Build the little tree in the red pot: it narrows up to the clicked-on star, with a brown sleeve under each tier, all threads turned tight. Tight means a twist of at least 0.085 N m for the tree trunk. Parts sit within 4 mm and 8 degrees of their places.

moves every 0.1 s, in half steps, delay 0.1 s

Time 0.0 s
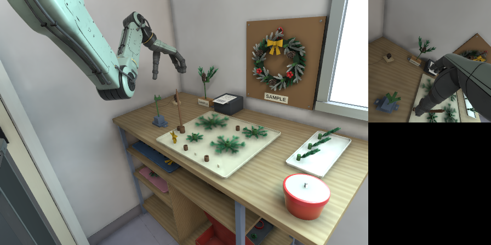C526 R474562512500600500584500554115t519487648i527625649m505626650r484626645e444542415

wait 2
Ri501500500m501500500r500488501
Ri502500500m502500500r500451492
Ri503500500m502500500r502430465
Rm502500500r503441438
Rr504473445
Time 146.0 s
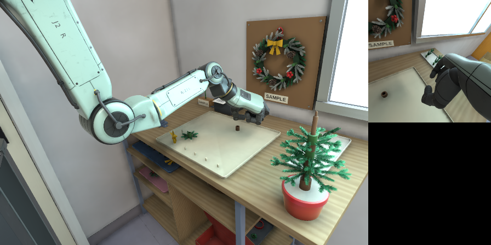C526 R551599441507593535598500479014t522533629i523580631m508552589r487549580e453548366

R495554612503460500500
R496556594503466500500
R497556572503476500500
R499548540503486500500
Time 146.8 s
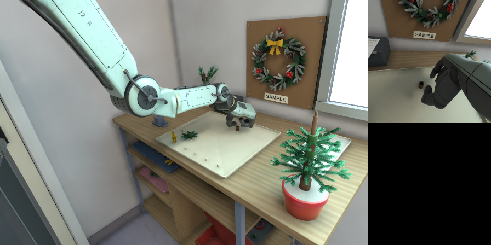C526 R549620470495593537599500515014t522533629i523580631m508552589r487549580e466542382

R500500500
hold
hold
R498510509
R497520520
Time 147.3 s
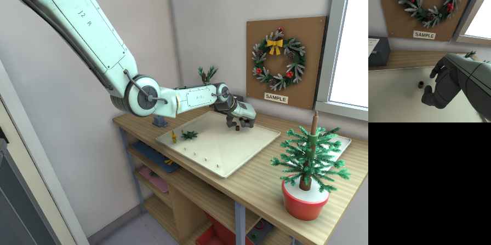C526 R549620470495593537599500515014t522533629i523580631m508552589r487549580e466542382

R497526526
R497530529t500502500i500498500
R497530520t500505500i501495500
R498522512
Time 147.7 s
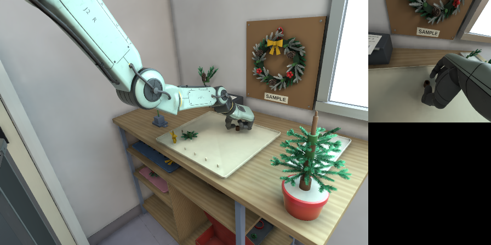C526 R548625475494593536599500515014t522533629i523580631m508552589r487549580e470539388

R499510504i501495500
Ri501495500
R500500500t500501500i500495500
Rt500502500i500495500
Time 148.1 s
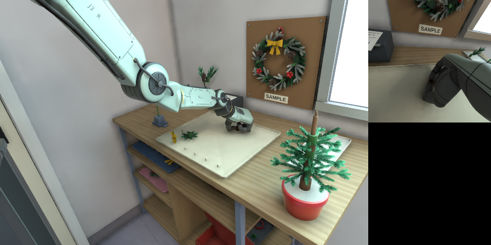C526 R548628477495593537599500515006t522538629i524572631m508552589r487549580e472537390

Rt499500500i499500500
Rt500500499i500498499
Rt501503498i501497498m500500497r500500497
Rt501505497i501495497m500500496r500500496
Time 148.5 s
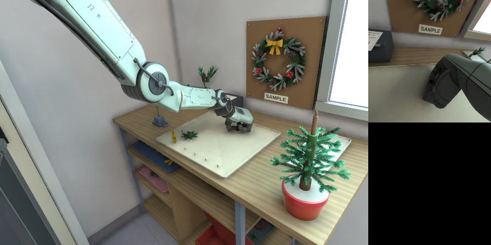C526 R548628477495593537599500515005t522537629i524571631m508552589r487549580e472537390

hold
Rt500506498i501494498m500500496r500500497
R500496500t500505499m500500496r500500497
R500484500m500500496r500500497
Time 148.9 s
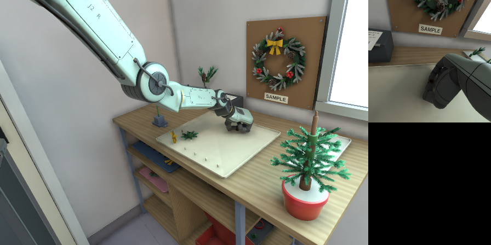C526 R548629477495593536599500515003t522539627i524570630m508553585r487549575e472537390

R500468497m500500496r500500497
R502454488500504500500m500500496r500501497
R502446476500508500500
R505442455500514500500m500501497r500501497
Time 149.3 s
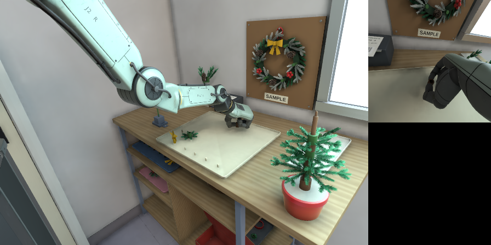C526 R548622476495593537599500513003t522539628i525569631m508553579r487549571e469539387

R507444437500520500500
R510442421500528500500
R512440405500532500500m500501499r499502499
R511436396500534500500
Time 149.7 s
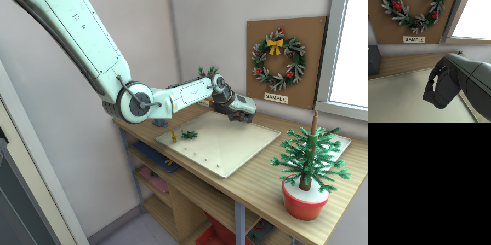C526 R550607461502593537600500495004t522539628i525569631m508554576r487550568e459546373

R513434395499536502500
R513434398499536502500
R513432398500536500500
R514430399498534499500
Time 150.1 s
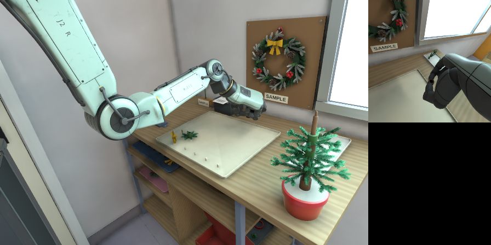C526 R553595441510593536596500473004t522539628i525569631m508555576r486552568e453548366

R513428400497534500500
R513428400499534502500
R513428400497534500500
R513428400497536500500
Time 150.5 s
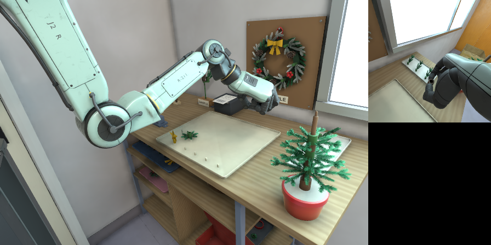C526 R556579419519593533586501449004t522539628i525569631m508555576r486552568e450549361

R513428400499536502500
R514432399499536502500
R515436394497536500500
R515444392497538500500
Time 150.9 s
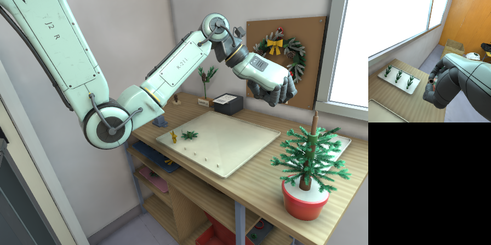C526 R558563397526593527570501429004t522539628i525569631m508555576r486552568e452549361

R515452389497540500500
R516464390497538500500
R515478394497536500500
R512494418497530500500
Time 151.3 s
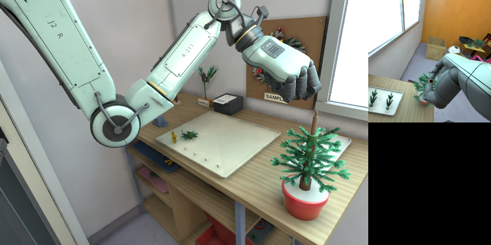C526 R562552370533593517545501411004t522539628i525569631m508555576r486552568e459548360

R507510449497520500500
R505512478
R502506491498504499500
hold
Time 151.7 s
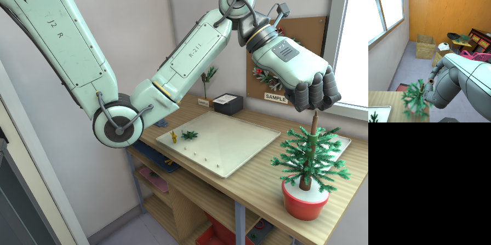C526 R563553360535593513534500406004t522539628i525569631m508555576r486552568e460548359

hold
hold
R510504503
R519506508
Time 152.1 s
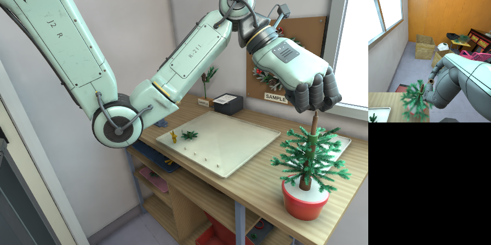C526 R564554360535593512533500406004t522539628i525569631m508555576r486552568e460547359

R522506508
R521508506
R512510504
R504514501
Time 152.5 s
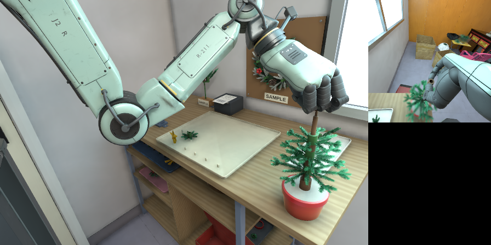C526 R568555361535593512533500406004t522539628i525569631m508555576r486552568e463547360

R498516499
R498516499
R500518500
R500518500
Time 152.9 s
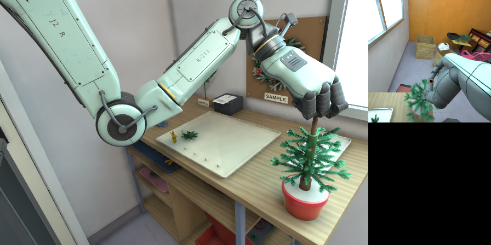C526 R568559361535593512533500406004t522539628i525569631m508555576r486552568e461547359

hold
hold
hold
hold
R500520500
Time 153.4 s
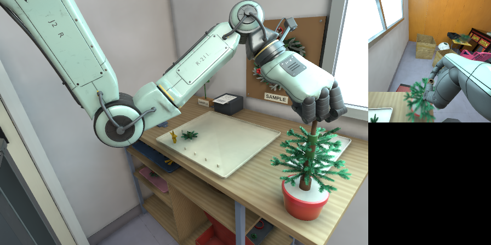C526 R568561361535593512533500406004t522539628i525569631m508555576r486552568e460547359

R500540500
R500546500t502505499i501494497
R500540500t501504499i500496497
R500524500t500501499i500499499
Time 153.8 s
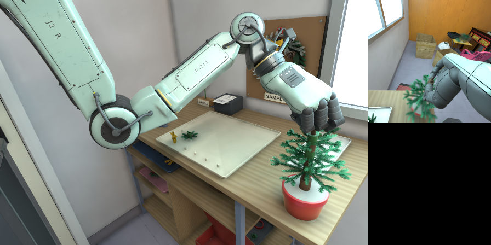C526 R568567361535593512533500406004t522538628i525569631m508555576r486552568e458548358

R500508500t499500499i500501500
R500502500t499499499
Rt500499500i500501500
Rt500499500i500501500
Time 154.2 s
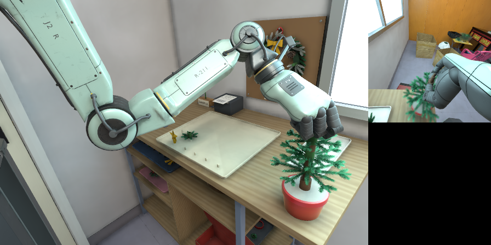C526 R568571361535593512533500406006t522538628i524571631m508555576r486552568e457548358

Rt500497500i500503500
Rt500493500i499509500m500499504r500499503
Rt500494501m500498508r500499506
R496494499t500498501m500498509r500499506
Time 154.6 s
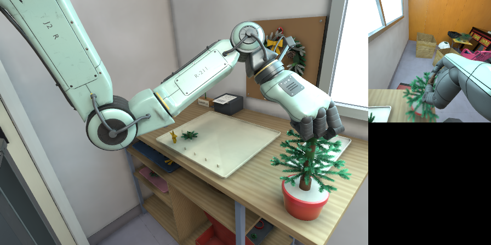C526 R568571361535593512533500406011t522534628i524575631m508554577r486552568e457548358

R487482497m500499508r501499506
R474472494500498500500t501502500m500500506r501498505
R460466496500494500500r500498505
R452466512500486500500t500501500r500499503
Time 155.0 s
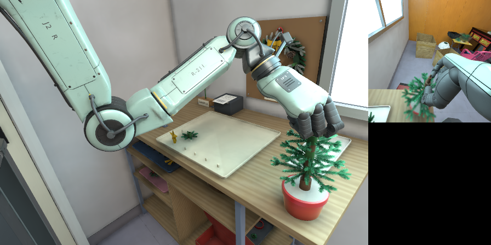C526 R565567360535593512534500406015t522532629i523580631m508552587r487550576e455549358

R453472552502470501500
R464478587500454500500
R475486605500446500500
R477494612502444501500
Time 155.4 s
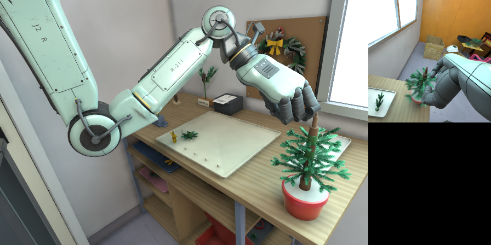C526 R555561371532593520553500415015t522532629i523580631m508552589r487549579e447550356

R474500612502444501500
R469508609502442501500
R463518606502442501500
R460524604503444500500
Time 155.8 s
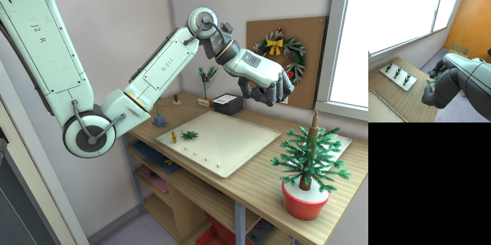C526 R549561395520593530583500445015t522532629i523580631m508552589r487549579e443550355

R456530603503444500500
R454534602503442500500
R451540599502442501500
R447544598502442501500
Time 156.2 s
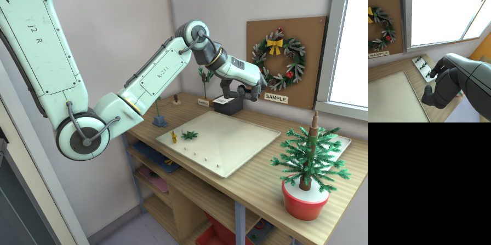C526 R539567418506593536599500484015t522532629i523580631m508552589r487549579e440550354

R444550599503442500500
R442556597503444500500
R439562592502446501500
R436568587502446501500
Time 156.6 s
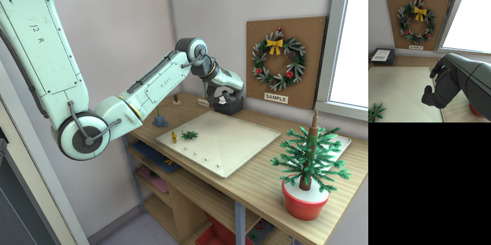C526 R526577439491593535596500527015t522532629i523580631m508552589r487549579e440550354

R433576580503448503500
R432584571503452503500
R433588564503456500500
R435590558503460500500
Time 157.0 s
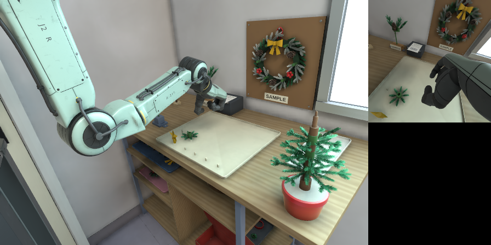C526 R511594457477593528579501562015t522532629i523580631m508552589r487549579e443550357

R444590547502466501500
R458582536502476501500
R477562520502486501500
R491540508
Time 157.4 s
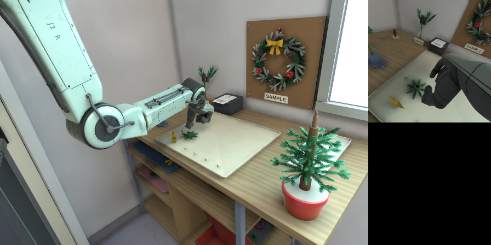C526 R498613467470593522560501580015t522532629i523580631m508552589r487549579e446549362

hold
R500504500
hold
hold
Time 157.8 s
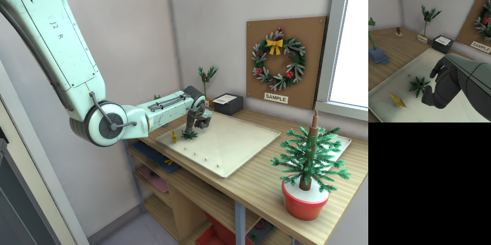C526 R497618468470593522559500581015t522532629i523580631m508552589r487549579e447549363

hold
R492510507
R484520513
R480528515
R480532515t500501500i500498500
